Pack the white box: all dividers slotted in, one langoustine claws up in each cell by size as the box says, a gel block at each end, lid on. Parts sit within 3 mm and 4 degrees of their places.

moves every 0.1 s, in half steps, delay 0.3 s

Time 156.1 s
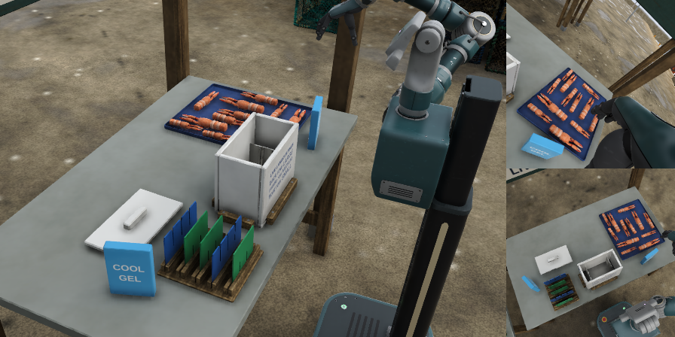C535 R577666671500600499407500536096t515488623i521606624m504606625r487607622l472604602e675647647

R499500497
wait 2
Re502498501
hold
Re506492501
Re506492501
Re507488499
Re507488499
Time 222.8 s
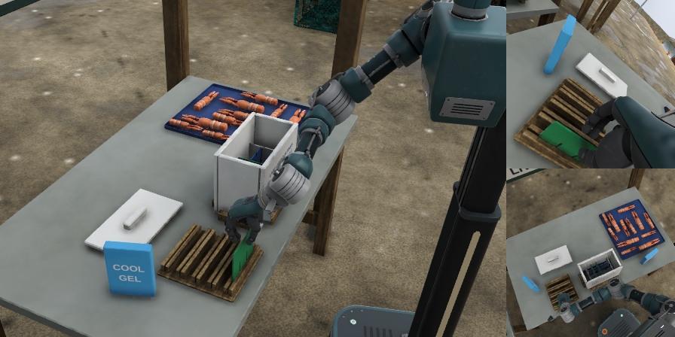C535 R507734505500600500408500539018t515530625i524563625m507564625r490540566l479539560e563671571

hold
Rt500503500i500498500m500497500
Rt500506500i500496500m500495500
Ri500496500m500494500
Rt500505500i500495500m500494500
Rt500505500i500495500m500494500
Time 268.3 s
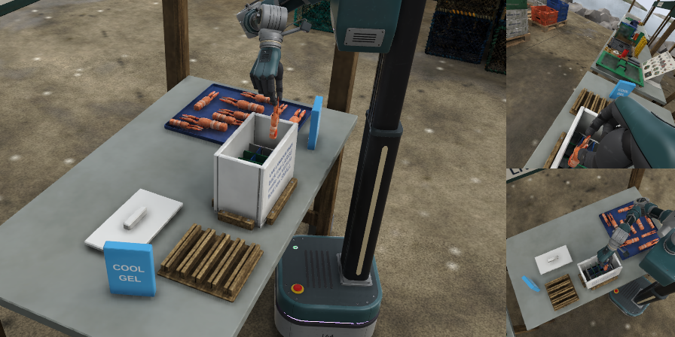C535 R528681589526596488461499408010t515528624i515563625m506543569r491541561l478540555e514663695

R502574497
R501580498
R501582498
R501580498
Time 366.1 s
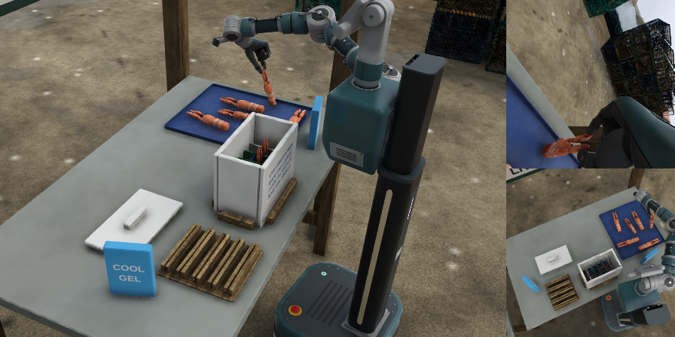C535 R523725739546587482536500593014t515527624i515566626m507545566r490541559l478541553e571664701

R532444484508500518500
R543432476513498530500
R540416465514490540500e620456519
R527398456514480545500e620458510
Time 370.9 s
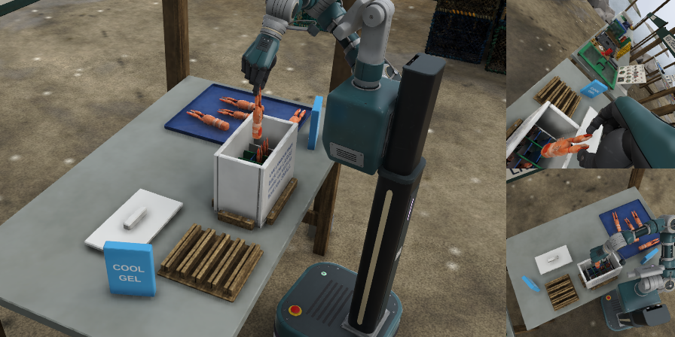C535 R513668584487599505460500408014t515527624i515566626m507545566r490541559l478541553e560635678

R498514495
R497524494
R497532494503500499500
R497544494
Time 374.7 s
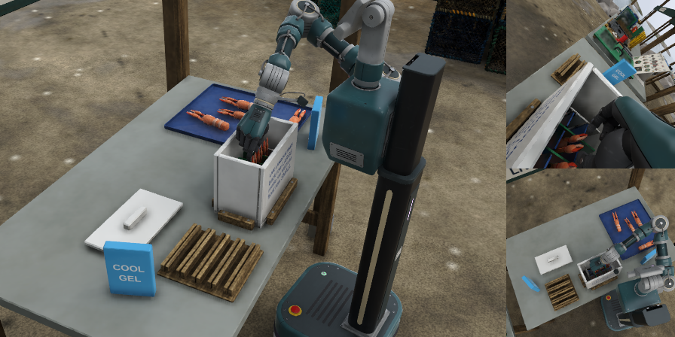C535 R512719583488599506460501408018t515524624i515570626m507544572r490540563l479539558e549652679

R501496498
hold
R501500498
hold
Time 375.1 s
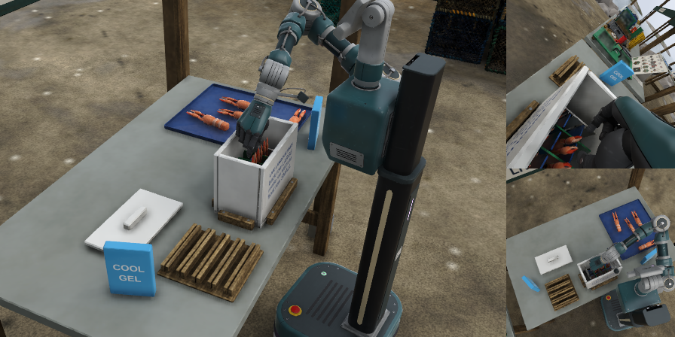C535 R512717583488599506460501408018t515524624i515570626m506543574r490540565l479539559e550651679

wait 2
R502484497
R501466498500502500500
R500436504500506500500
R500422516500512500500
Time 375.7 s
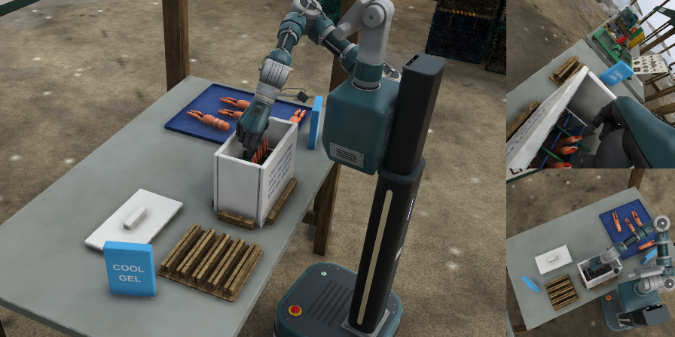C535 R512717583488599506460501408018t515524624i515570626m507543574r490540566l479539559e550650679

R493438544498528499500
R489470574499546497500e563468535
R485494592499558497500e568470538
R486498595499560497500e566476534
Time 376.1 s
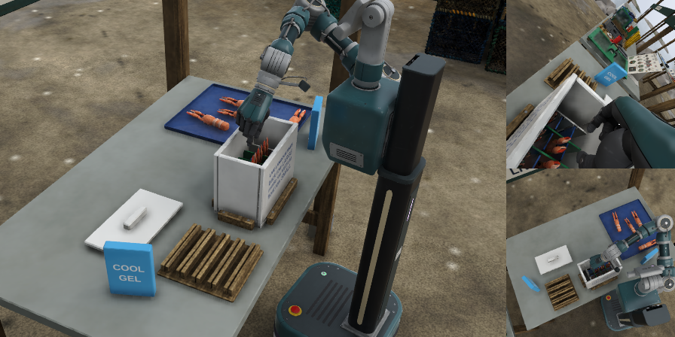C535 R511704585488599507455501411018t515524624i515570626m507543574r490540566l479539559e556645682

R485500592498560499500e560484531
R483500591498560499500e554488526
R483500591498560499500e550492521
R485500592498558499500e547494519
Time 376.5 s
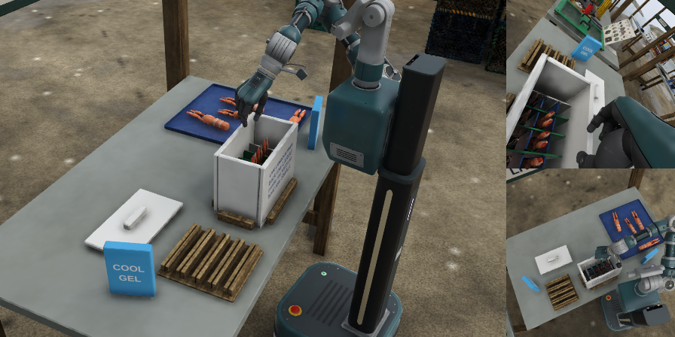C535 R509702604493599509424501435018t515524624i515570626m507543574r490540566l479539559e570640689

R485502592498558499500
R485502592500558500500
R483506591500560500500
R484510590500560500500
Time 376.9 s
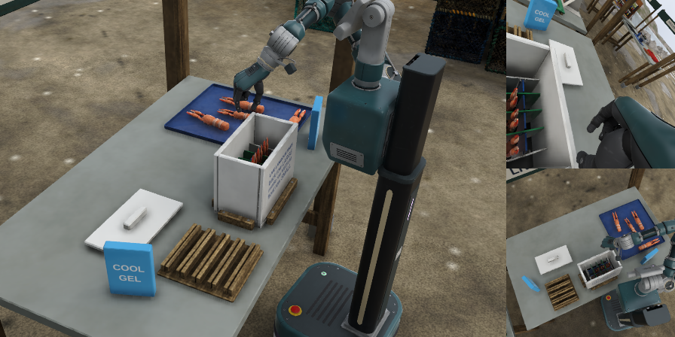C535 R506702623498600509404500471018t515524624i515570626m507543574r490540566l479539559e579639693

R485514588498560499500e515500506
R487518589498558499500e511502504
R486522586499558502500e504506505
R486528586499558502500e495510504
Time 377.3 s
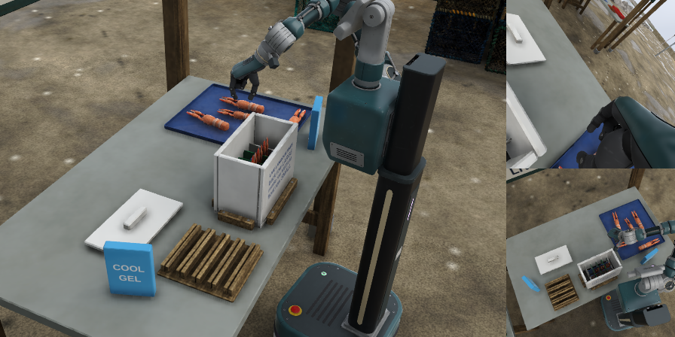C535 R502704645502600507402501517018t515524624i515570626m507543574r490540566l479539559e584639695

R485534583499560502500
R487538584500560500500
R486542582499560502500
R486546582499558502500
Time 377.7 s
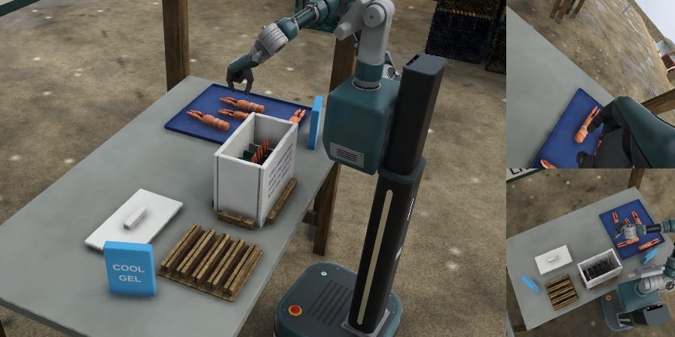C535 R500709661503600504414501551018t515524624i515570626m507543574r490540566l479539559e584641696

R487546580499558502500e472522501
R489548581499558502500e470520497
R487546580501560503500e467526498
R489548581501560503500
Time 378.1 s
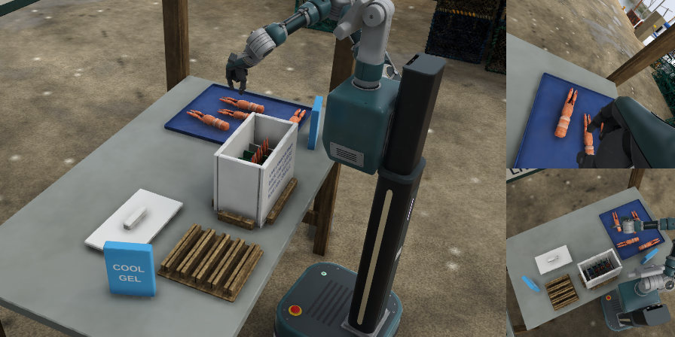C535 R497719680504600501446501584018t515524624i515570626m507543574r490540566l479539559e579646697

R487548580501560503500
R487548580501558503500
R487546580502558501500
R488548578502558501500e453546490
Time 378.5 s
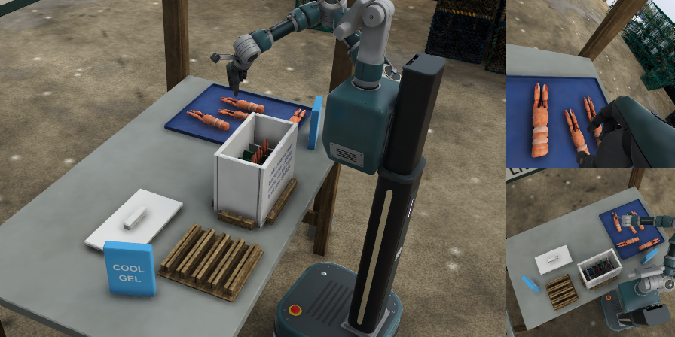C535 R494729697502600500485501599018t515524624i515570626m507543574r490540566l479539559e572652697

R489554574501556503500e454550488
R492558564501548503500
R495552541502530501500
R497540517502512501500e489548503
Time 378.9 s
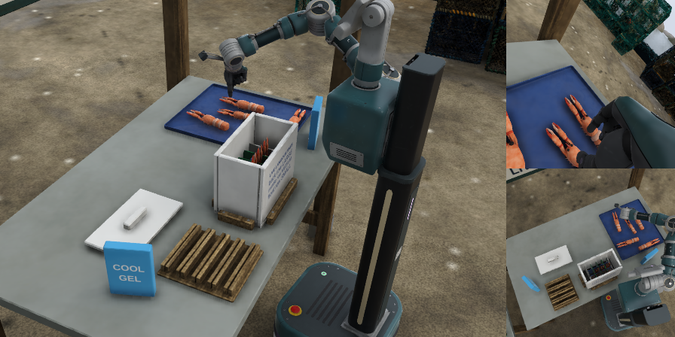C535 R492738711501600499520500598018t515524624i515570626m507543574r490540566l479539559e564661696

R499520502502502501500e499534506
R503508499
hold
hold
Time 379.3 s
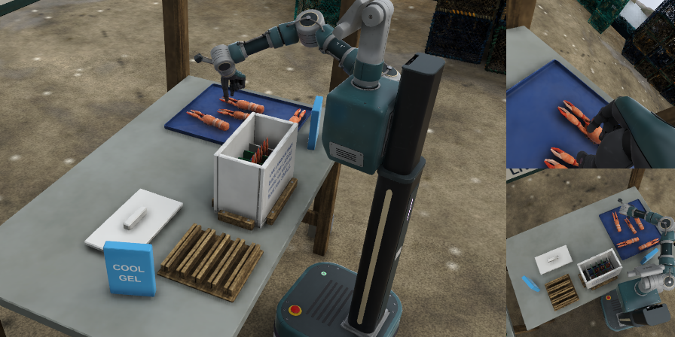C535 R491747719500600500538500593018t515524624i515570626m507543574r490540566l479539559e560670696

R493504492
R486510488
R471520482500498500500
R462530479
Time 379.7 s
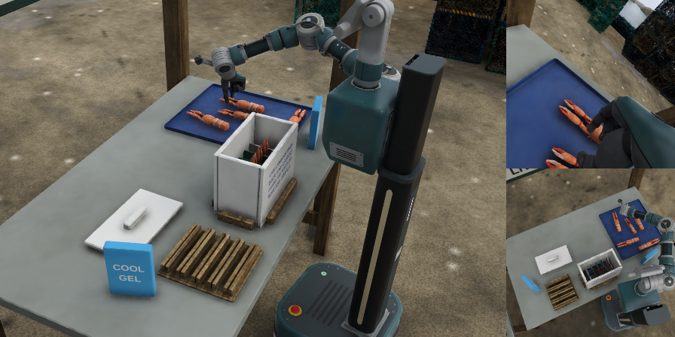C535 R490749718500600500538500593018t515524624i515570626m507543574r490540566l479539559e560670696

R464538478500498500500
R477540485
R490532492
R497524496
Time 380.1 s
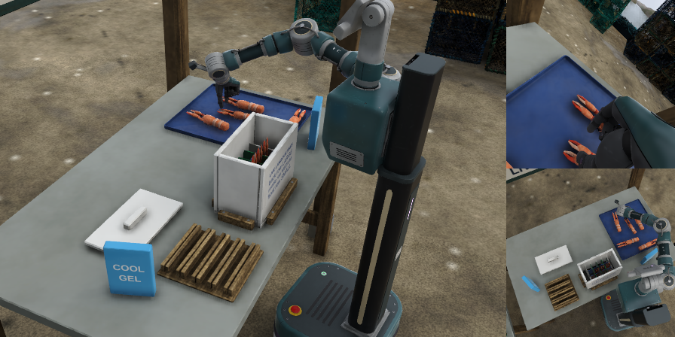C535 R484755715500600500537500593018t515524624i515570626m507543574r490540566l479539559e553676691

hold
hold
R501498498
hold
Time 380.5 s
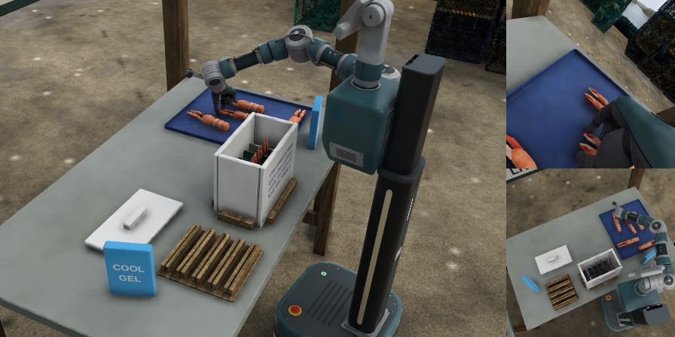C535 R483759714500600500537500593018t515524624i515570626m507543574r490540566l479539559e551679690

hold
Rt500505500i500494500
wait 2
Rt500503499i500495498m500500499
Rt501506499i501493498m500500497r500501498l500500498
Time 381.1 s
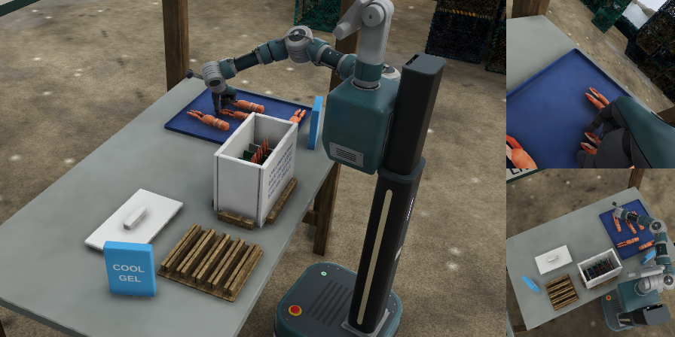C535 R483759714500600500537500593014t515526624i515567626m507543574r490540566l479539559e551679690

Rr500500497
R502480497498500495500t501508499i501493499m500500497r500500497l501500497
R503450495494498485500t500507498m500500497r500500497e489478487
R511416492490498476500m500500497r500500497l501500498e486462483
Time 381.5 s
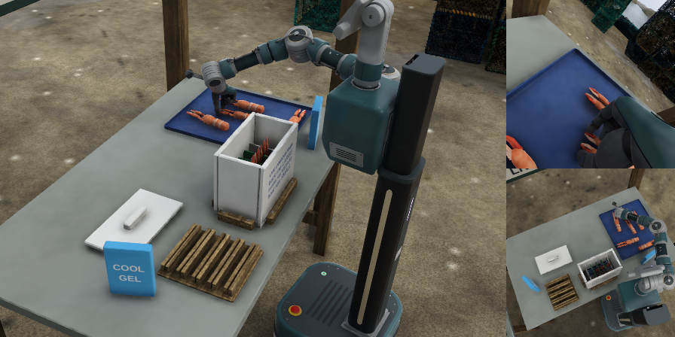C535 R483759714500600500537500593013t515526625i515566625m507544572r490540564l479539558e552679690

R523396488486500467500m500500497l500500498e484460480
R539394483485500462500e489460482
R552400476484500459500m500500497r500501498l500501498e493464487
R560418474484498459500e502466492
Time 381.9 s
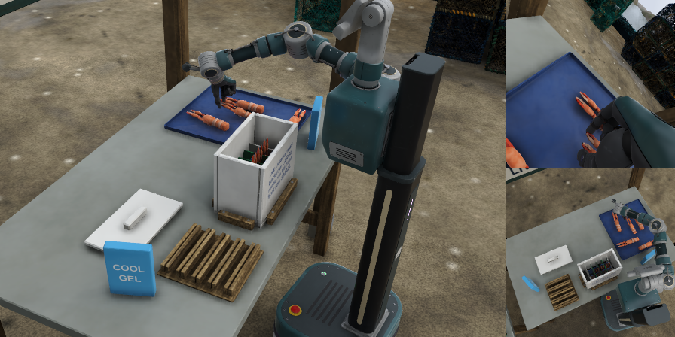C535 R486745713515599494536500593013t515527624i515566626m507544568r490540561l479539555e550673687

R561438472486498463500
R555460476491500472500
R545478481494500485500r500502499l500501500
R532490488
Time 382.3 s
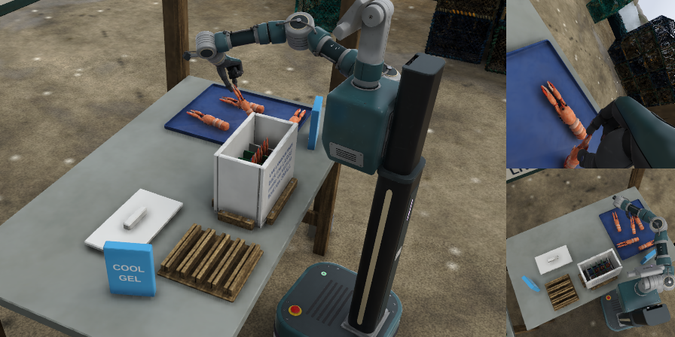C535 R498728709540590484536500593013t515527624i515566626m507544565r490541559l479540553e551665686

R518492492499500497500
R515482490502500501500e511482504
R518464487505500507500e527458506
R532446484507498520500e555434517
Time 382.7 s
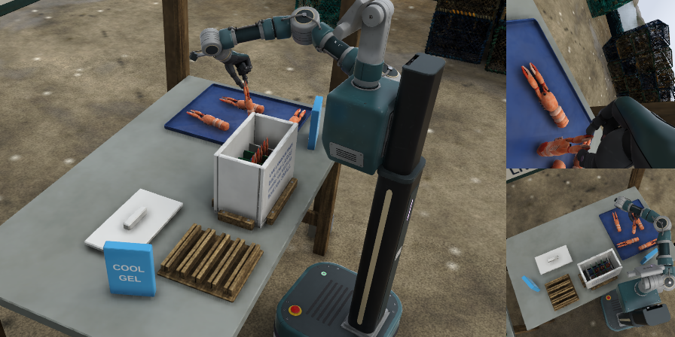C535 R505725706547587482536500593013t515527624i515566626m507544565r490542558l478541553e555662689

R545434477512496532500
R548416467514490540500
R542396457514480545500
R528398447510466535500e593440511
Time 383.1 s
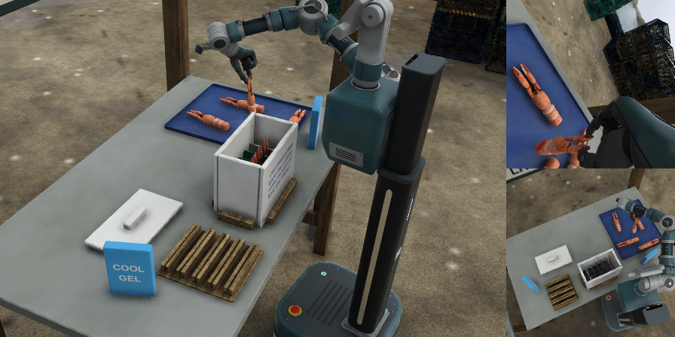C535 R511715703532594489534500594013t515527624i515566626m507544565r490542558l478541553e565651693

R515422437504454518500e563442489
R502446430500446504500e537448479
R498452426500440500500e532462484
R502450423500436500500e533474491
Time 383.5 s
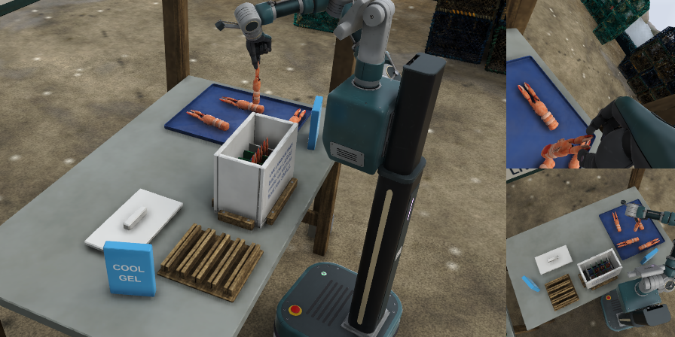C535 R515698695514599498514500599013t515527624i515566626m507544565r490542558l478541553e584638695

R504448422500436500500e532482495
R503448424500436500500e531484497
R502448423500436500500
R502450423500436500500
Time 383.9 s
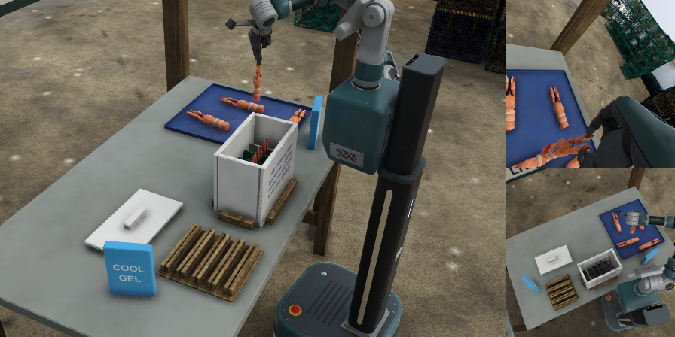C535 R515687678513599505466500594013t515527624i515566626m507544565r490542558l478541553e590631692

R503450421500436500500
R503454421500436500500
R503456421500436500500
R504460420498436499500
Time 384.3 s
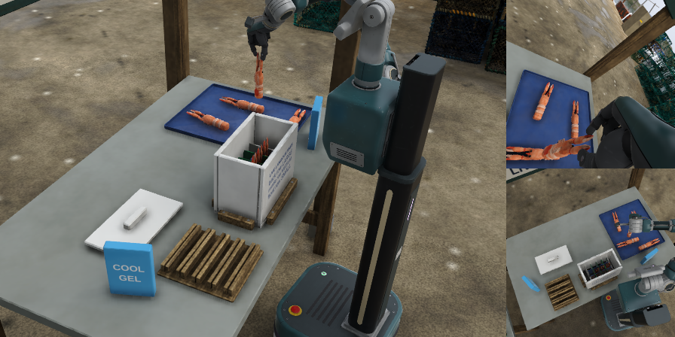C535 R515677663510599510428500570013t515527624i515566626m507544565r490542558l478541553e595629691

R504464420498436499500
R503470417500436500500
R503476417500436500500
R502480414500436500500
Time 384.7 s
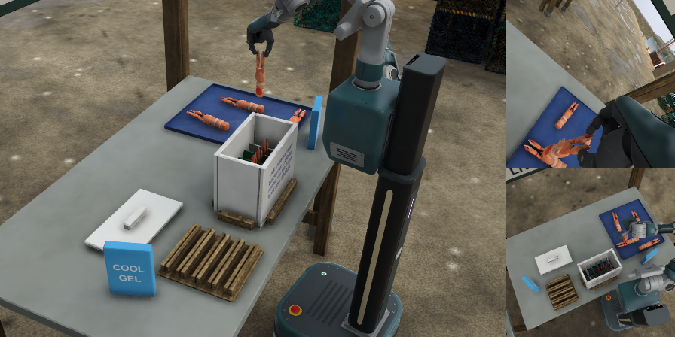C535 R515670649506599513407500537013t515527624i515566626m507544565r490542558l478541553e596630692

R502484414497436501500
R503488412498436499500e469512501
R504492411498436499500e464510498
R503494408500434500500t501507499e456512493
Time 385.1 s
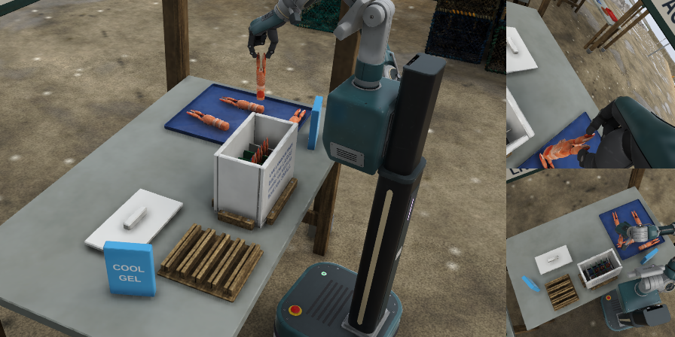C535 R516666633499599515400500493013t515527624i515566626m507544565r490542558l478541553e591631692

R502498410500434500500e447516493
R501500409498436499500e438518488
R500500406498438499500e430518482
R497502402498440499500e423518470
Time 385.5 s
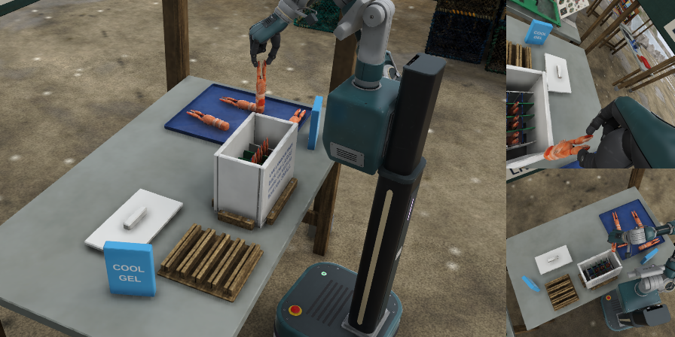C535 R516665615493599513414501450013t515527624i515566626m507544565r490542558l478541553e582633690

R493504398500444500500e418518459
R485508395500452500500e417514447
R480512397499462502500e430500440
R477512409497476501500e447492443
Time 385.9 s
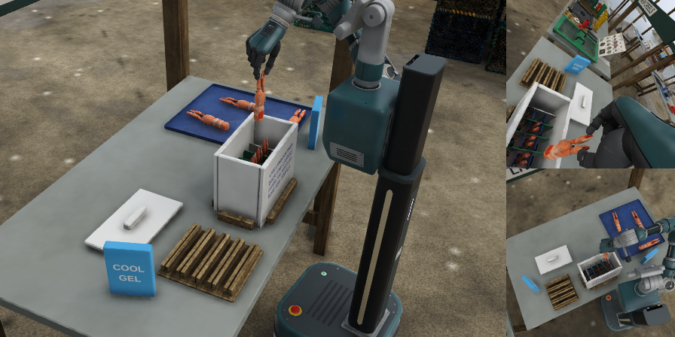C535 R515665596489599508441501419013t515527624i515566626m507544565r490542558l478541553e567636684

R481512427498486499500e459492450
R484510450500494500500
R490506469
R494502485
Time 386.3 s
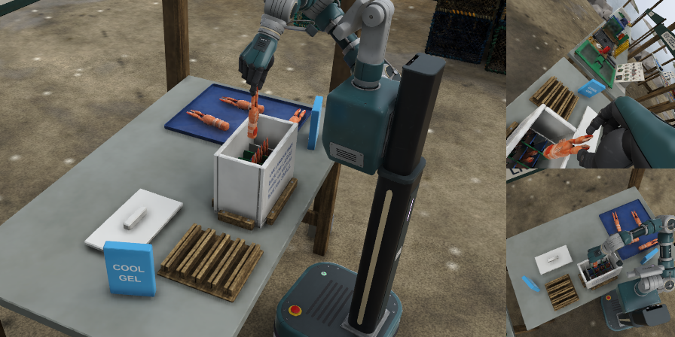C535 R511668578488599506459500409013t515527624i515566626m507544565r490542558l478541553e555635672

hold
R501500498
hold
hold
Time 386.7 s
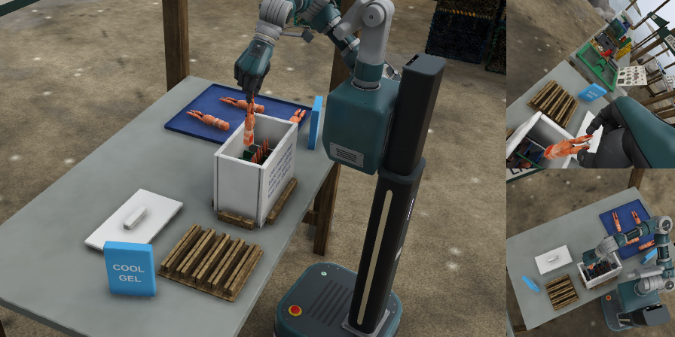C535 R509668574487599506459500409013t515527624i515566626m507544565r490542558l478541553e553635669

hold
hold
hold
hold
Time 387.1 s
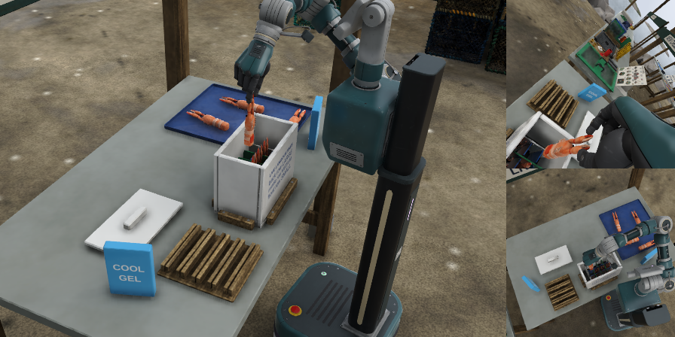C535 R509669574487599506459500409013t515527624i515566626m507544565r490542558l478541553e553635669

hold
hold
hold
hold
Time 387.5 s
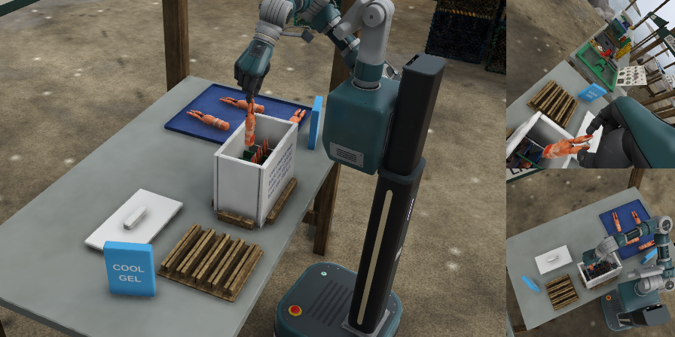C535 R509669574487599506459500409013t515527624i515566626m507544565r490542558l478541553e553635669

R502502497
R501508494
R501514494
R501524494
